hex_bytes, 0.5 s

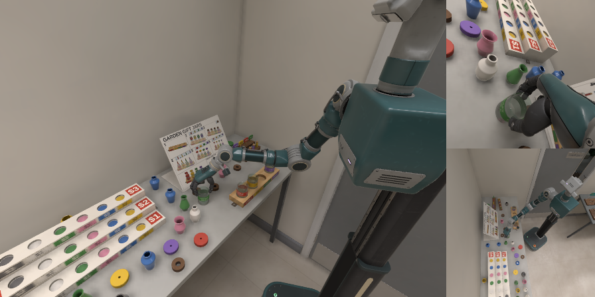R -74 715 759, -1 100 -1, -97 -1 -23, 47, tips 15 15 124, 24 78 126, 6 77 125, -10 40 63, -21 40 57. Base. Camera 780, 2 53 85, 100 -3 0

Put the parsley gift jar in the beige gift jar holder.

7976605BA80180080DA998098147F17FA7D27EE7F57D27EF8028057C37FC8027D4800800800
